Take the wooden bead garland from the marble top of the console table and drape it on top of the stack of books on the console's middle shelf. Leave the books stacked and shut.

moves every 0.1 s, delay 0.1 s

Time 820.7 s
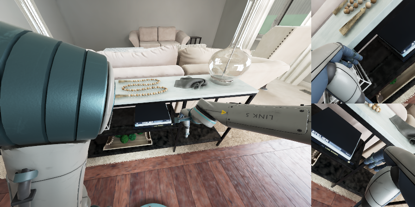C538 R537603337500600500498500600093t515490622i521603619m504605623r487605619l472601598e583518247 L435604355500600500501500400093t515510622i521397619m504395623r487394619l472398598e479512274

hold
Lm500501500
Li498500500m500515501r500508502l500502501
Li496500500m500539494r500536501l501519507
Li495500500m501557477r501558485l504543503
Lm502550466r503560464l508560482
Lm502529471r504538462l509548467
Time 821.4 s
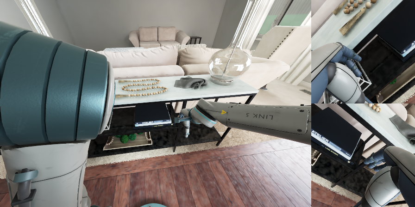C538 R537603337500600500498500600093t515490622i521603619m504605623r487605619l472601598e583518247 L435604355500600500501500400074t515510622i517397619m505445611r487443615l474430605e479512274

Lr503515473l506525471
Lm501503494r501504488l503506487
Lt500499500i500501500r500501495l502502494
R500495502502502503500 L500491499500501500500t500488500i499511503r500501497l501501497
R501488506504504507500 L500476498500504500500t500488500i499510503e502497488
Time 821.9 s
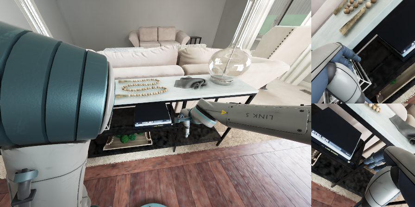C538 R537603337499600501498499600093t515490622i521603619m504605623r487605619l472601598e583518247 L435604354500600500501500400064t515509622i516398619m507463588r491468580l481467572e479512274

R501481508506506510500 L501462498499506500500t500489500e500495482
R501476510508508513500 L501455499499507500500t500491495i500507499r500500499e496494480
R501475511508509514500 L501458506499508500500t500489487i500511489e498497491
R501475512508509514500 L503464515499508500500t500491487i501513484
R501476513509509514500 L505476527499509500500t501490489i501510486
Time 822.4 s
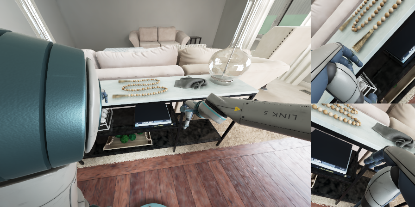C538 R537591342479597515513488598093t515490622i521603619m504605623r487605619l472601598e588518243 L436583356500600499489499401035t515489614i515415616m507463587r491469578l481468571e479510267

R501475512509509514500 L506486539499510500500t502490493i502509492
R500475511508509514500e511505495 L507493546499510500500t500493497i500505499m500501498r500500498l501500499
R501476512508509514500e513507498 L507496549499510500500t500496498i500503499m500500499r500500499l501500500
R501477512509509514500e509505498 L508497551499511501500t500494499i501507498m500501499r500500499l501500499
R500476512509509514500 L508498552500511501500t501488497i502513495m500502496r500501496l501501497
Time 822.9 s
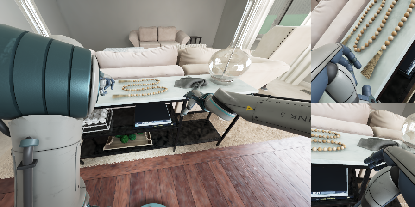C538 R537577349459584535534479592093t515490622i521603619m504605623r487605619l472601598e592519239 L439577378499600496471496404018t516478605i517426606m507464586r491469578l482468570e471513281

R499476512509509514500 L508498551500510500500t500501499i500499500m500500501r500500501l500500501
R500476512509509515500 L508497552500510500500r500500501
R500480510507508513500 L507498546500509500500i499493502e483534540
R500485508505506510500 L505499534501507500500l501499501e489532532
R500490505504504506500 L504499521501505500500e492523520
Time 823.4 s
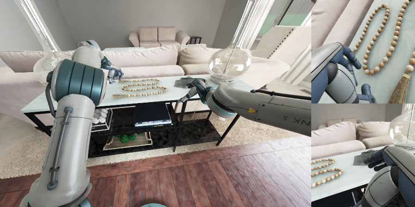C538 R536565356447566553553476581093t515490622i521603619m504605623r487605619l472601598e596522239 L443576403497600495454494411017t516477604i517427605m507464587r491469578l481468571e461527304

R500496501
hold
hold
L501502501
L502512502
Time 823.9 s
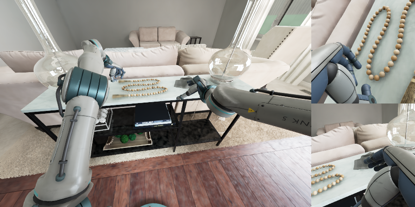C538 R536562357446562556556476580093t515490622i521603619m504605623r487605619l472601598e596523240 L444575407497600496451495413017t516478604i517427605m507464587r491469578l482468571e459533310

L504522502500501500500
L506531503500502500500
L507534504500502500500
L506529504
L504518502500501500500
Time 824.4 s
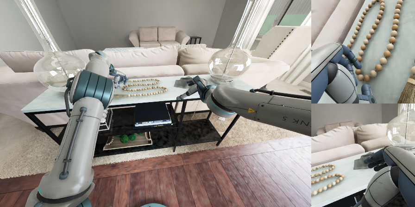C538 R536563357446563556556476580093t515490622i521603619m504605623r487605619l472601598e596523240 L447589409497600495449495414017t516478604i517427605m507464587r491469578l482468571e461536311

R500500500 L502509500
hold
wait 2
L500501500
L500503500
L500505500
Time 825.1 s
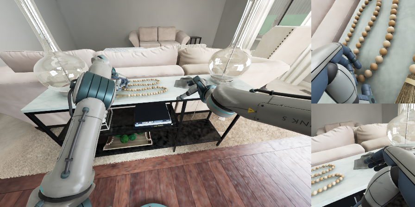C538 R536563357446563556556476580093t515490622i521603619m504605623r487605619l472601598e596523240 L447593409497600495449495414017t516478604i517427605m507464587r491469578l482468571e462537312

L500506501
L500506500
L500506500
L500505500
L500506500
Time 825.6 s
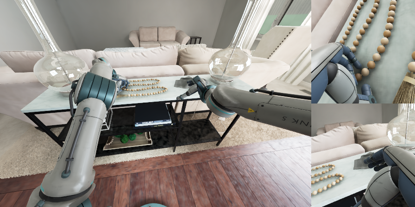C538 R536563357446563556556476580093t515490622i521603619m504605623r487605619l472601598e596523240 L447596409497600495449495414017t516478604i517427605m507464587r491469578l482468571e462538312

L500500500
hold
hold
hold
hold
hold
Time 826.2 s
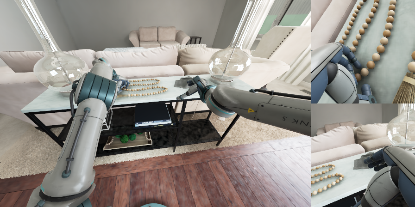C538 R536563357446563556556476580093t515490622i521603619m504605623r487605619l472601598e596523240 L448596409497600496449495414017t516478604i517427605m507464587r491469578l482468571e463538312

R498500503501501502500 L499500500t501495500i500504501
R497500506502502504500
R496502509503503505500 Li501505500
R495502510503504505500 Li501505500
R495501510503504505500 L500501500t501498500i501505499
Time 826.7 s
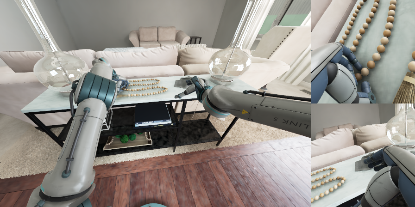C538 R534563360445558560560477577093t515490622i521603619m504605623r487605619l472601598e596524243 L447596409497600496449495414010t517473604i518432605m507464587r491469578l482468571e462538312

R495500510504504506500 Lt500498500i500505499
R494501510504504506500 Lt500497500i500505499
R495502511504504506500 Lt500497500i501505499
R495501511504503506500 Lt500497500i501505499
R495501510504503506500 Lt500497500i501505499
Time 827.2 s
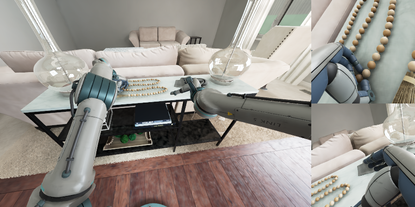C538 R532563366443547568568479571093t515490622i521603619m504605623r487605619l472601598e595527250 L447596409497600495449495414003t518469604i519439604m507464587r491469578l482468571e463538312

R494501510504504505500 Lt500496500
R494501510503504505500 L501498500t500495499i501505498
R494501510503504506500 L504487498501501498500t500493496i501508495m500500498r500500498l501500499
R495501510504504506500 L508474497502502496500t502485492i503515490m500502496r500501496l501501497
R495500510504504506500 L515464496503503494500t502480487i504520484m500502496l502501496
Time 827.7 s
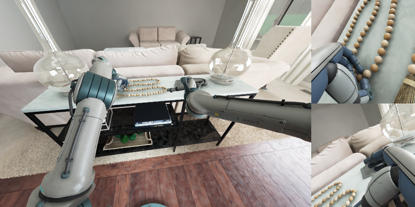C538 R529563371444536574574483565093t515490622i521603619m504605623r487605619l472601598e593530257 L449592409499600497448497415000t518467604i518440605m507464586r492469577l482468570e463537312

R494501510504504506500 L521462497504503492500t502480488i505520485m500502496r500501496l502501496
R494502510504504506500 L528464498504504491500m500502496r500501496l502500496
R495501510504503506500 L532468499505505490500m500502496r500501496l501501496
R495501511503503506500 L537468499505505489500m500501496r500501496l501501496
R494501510503504506500 L538471499505505489500m500501496r500501496l501501496e501490491
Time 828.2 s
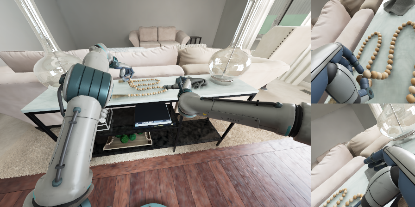C538 R526563377446524580580487558093t515490622i521603619m504605623r487605619l472601598e588533264 L463573408515599504442512419000t518466604i519440605m507467580r492470572l483470563e464530307

R494501510504504505500 L539472500506505489500m500501496r500501496
R494501510504504505500 L539472501506505489500m500501496r500501496l501500498
R495501510504504506500 L541472501506505489500m500501496r500501496
R494501510504504506500 L541472500506505488500m500500497r500500496l500499499
R494501510503503506500 L539473500505505488500m500500497l500499499
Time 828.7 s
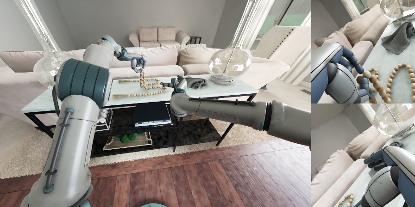C538 R523563383450513585585492552093t515490622i521603619m504605623r487605619l472601598e583536271 L485558408535593512440532427000t518466604i519440605m507469573r492472567l484470559e466527303

R494501511503504506500 L540472501505506488500m500499498r500500497l500499499
R494501511504504506500 L540473501506505489500m500499498r500500497
R493501510504503505500 L539474501506505489500
R496500507503503505500 L530479500505504491500
R497500505502502504500 L522485500503503493500
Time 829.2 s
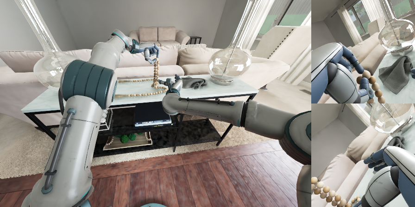C538 R520563389454503589589498546093t515490622i521603619m504605623r487605619l472601598e576540277 L507543408555582516441551437000t518466604i519440605m507468570r492472564l483469557e468527303

L512491500
R500500501
R500500500 L500500500501500499500
hold
hold
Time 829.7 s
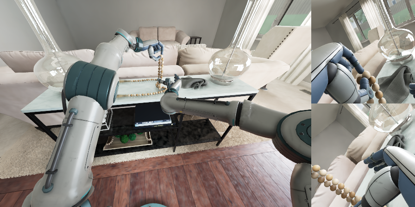C538 R519563390455500589589500545093t515490622i521603619m504605623r487605619l472601598e574542278 L512540408559579517443556440000t518466604i519440605m507468570r492472564l483469557e469528303

hold
hold
hold
hold
hold
